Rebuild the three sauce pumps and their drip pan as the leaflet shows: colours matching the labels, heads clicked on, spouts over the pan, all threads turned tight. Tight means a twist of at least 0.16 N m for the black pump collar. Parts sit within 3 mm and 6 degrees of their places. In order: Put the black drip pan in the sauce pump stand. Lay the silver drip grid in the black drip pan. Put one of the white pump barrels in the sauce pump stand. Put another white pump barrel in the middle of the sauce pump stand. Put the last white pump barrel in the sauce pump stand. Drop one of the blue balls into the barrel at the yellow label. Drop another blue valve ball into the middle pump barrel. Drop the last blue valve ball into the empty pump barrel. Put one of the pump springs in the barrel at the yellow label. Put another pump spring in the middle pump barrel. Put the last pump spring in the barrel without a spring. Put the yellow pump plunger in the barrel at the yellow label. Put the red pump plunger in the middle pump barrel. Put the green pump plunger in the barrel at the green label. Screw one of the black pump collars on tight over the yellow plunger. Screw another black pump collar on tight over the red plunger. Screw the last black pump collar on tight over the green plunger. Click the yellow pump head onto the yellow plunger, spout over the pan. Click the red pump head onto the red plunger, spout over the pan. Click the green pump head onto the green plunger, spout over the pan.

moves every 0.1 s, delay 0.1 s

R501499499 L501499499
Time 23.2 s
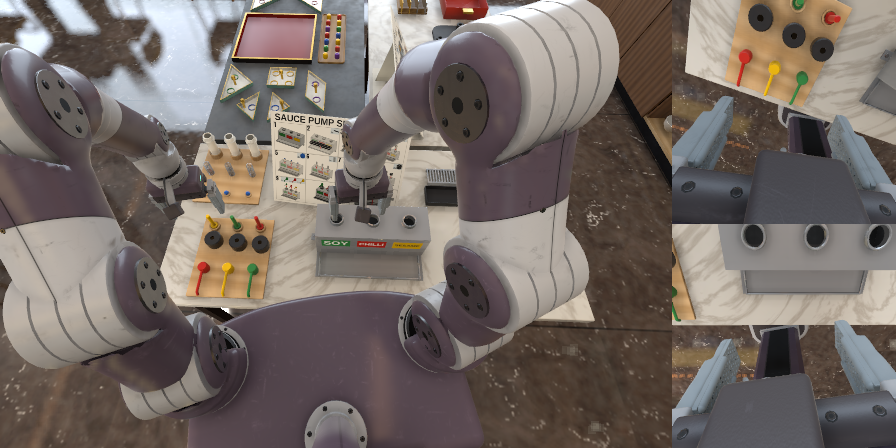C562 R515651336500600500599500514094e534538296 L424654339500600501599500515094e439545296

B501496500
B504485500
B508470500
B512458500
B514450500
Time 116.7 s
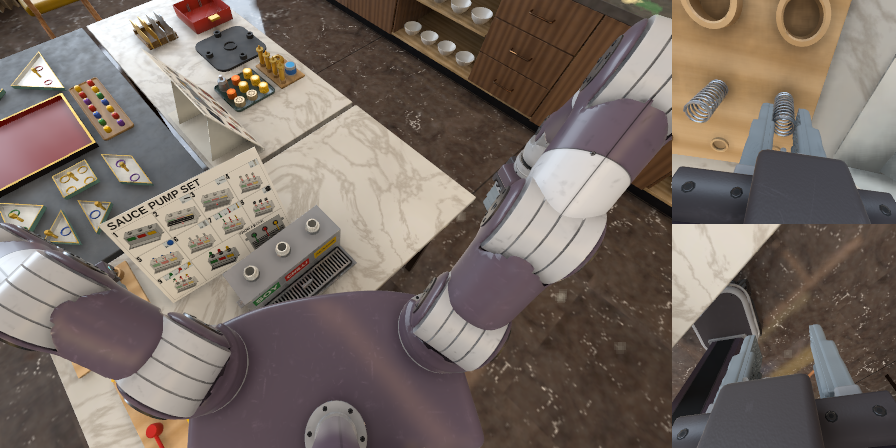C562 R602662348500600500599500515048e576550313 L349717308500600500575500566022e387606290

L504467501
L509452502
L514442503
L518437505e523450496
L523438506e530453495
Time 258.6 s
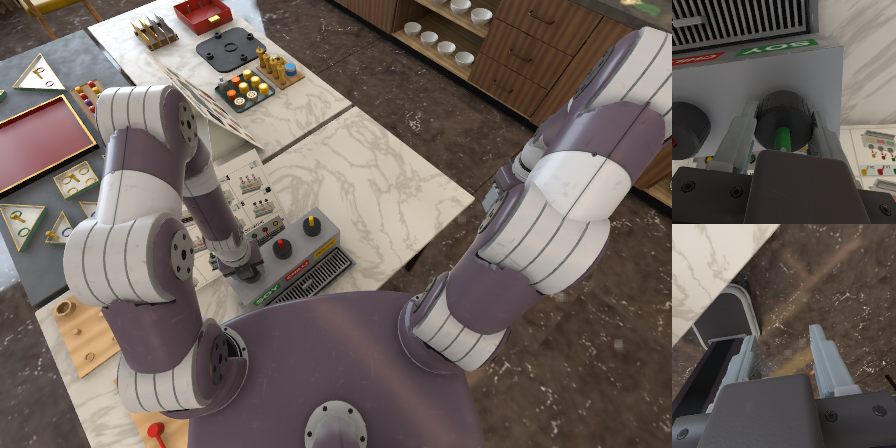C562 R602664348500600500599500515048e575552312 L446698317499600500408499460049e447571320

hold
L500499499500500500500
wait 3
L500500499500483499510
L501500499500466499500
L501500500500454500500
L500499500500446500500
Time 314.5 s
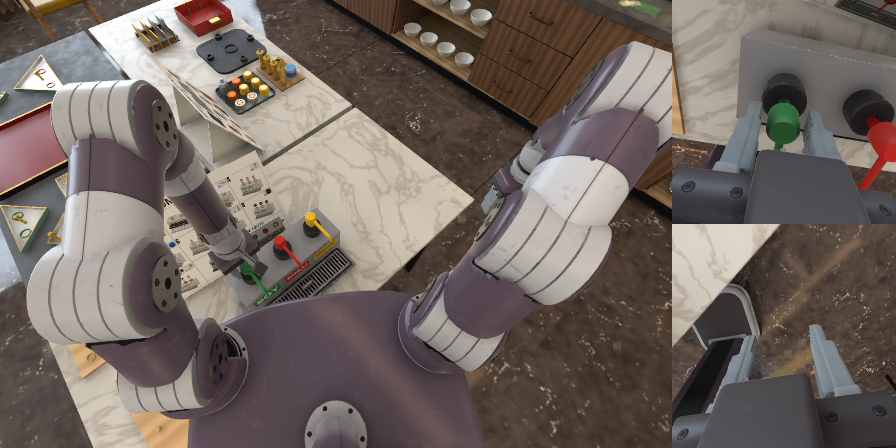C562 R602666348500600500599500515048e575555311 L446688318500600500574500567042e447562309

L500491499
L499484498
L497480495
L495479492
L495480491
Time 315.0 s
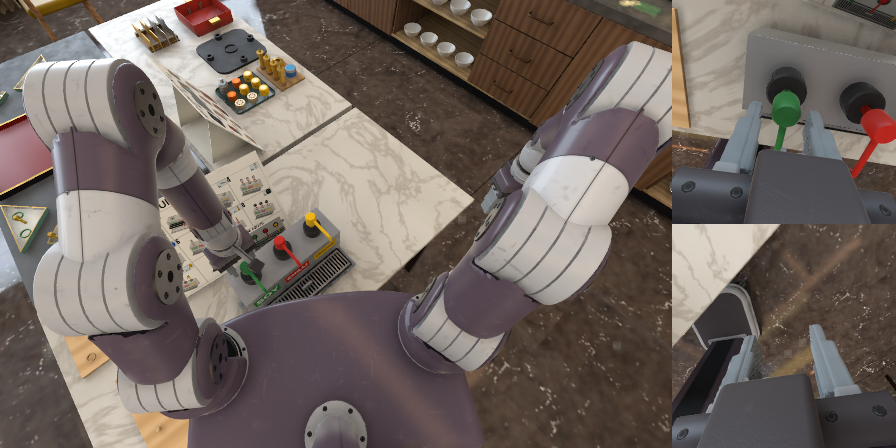C562 R602666348500600500599500515048e575555311 L445679316500600500574500567042e446553307

L495480491500501499500
L492475485
Re500500500 L486466474500500501500e496471452
L485467473500500501500e499475440
L484472472e501481445
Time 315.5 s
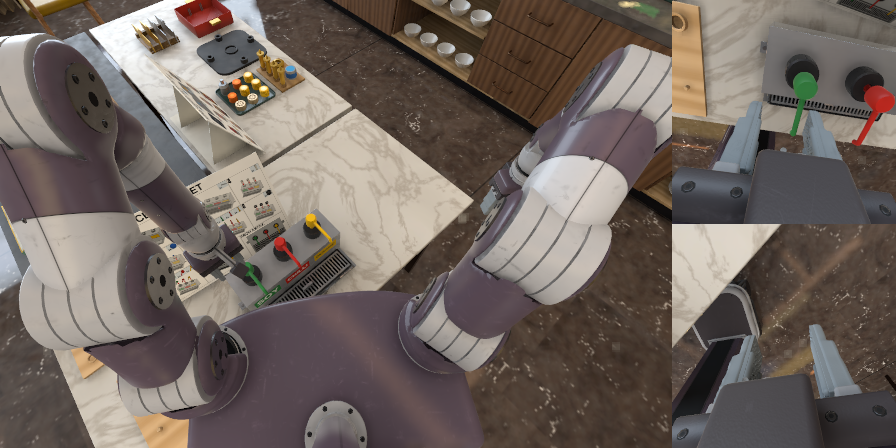C562 R602666348500600500599500515048e575556310 L441665307501600501575499567042e444540289

L491485484e502491472
L497496496
hold
hold
hold
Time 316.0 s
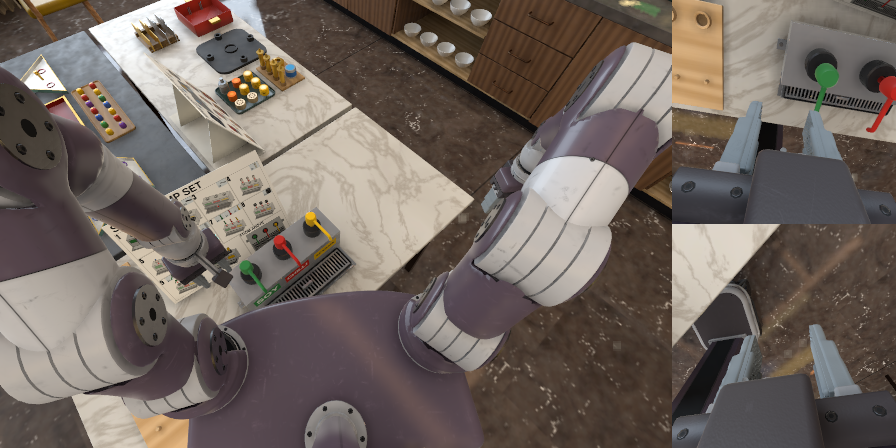C562 R602666348500600500599500515048e574555311 L438661304500600500574500567042e445537282

hold
hold
hold
L499499499
hold
hold
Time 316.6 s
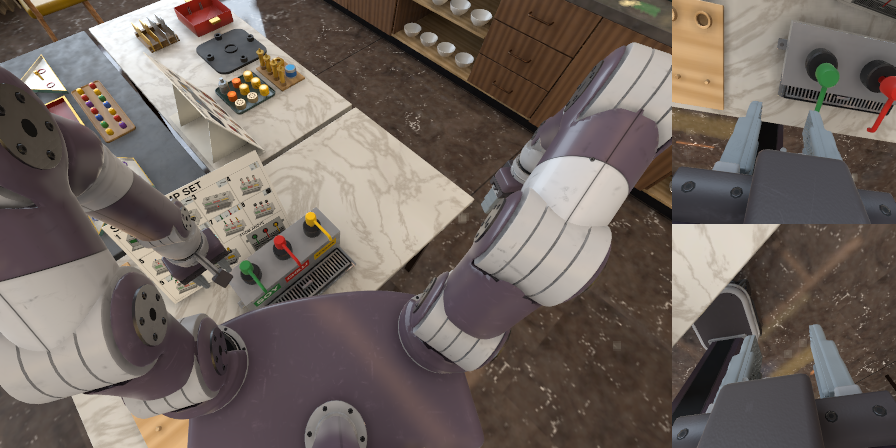C562 R602666348500600500599500515048e574555311 L438661304500600500574500567042e445537282

hold
hold
hold
hold
hold
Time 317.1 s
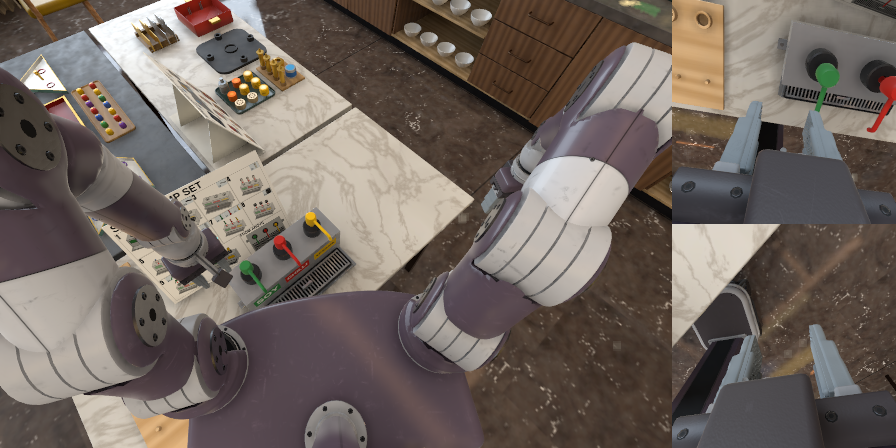C562 R602665348500600500599500515048e574555311 L438661304500600500574500567042e445537282

hold
hold
hold
hold
hold
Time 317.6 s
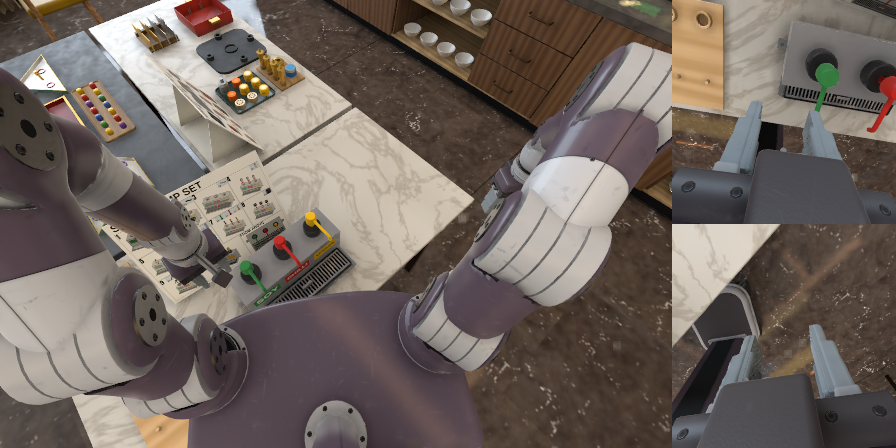C562 R602666348500600500599500515048e574555311 L438661304500600500574500567042e445537282

done
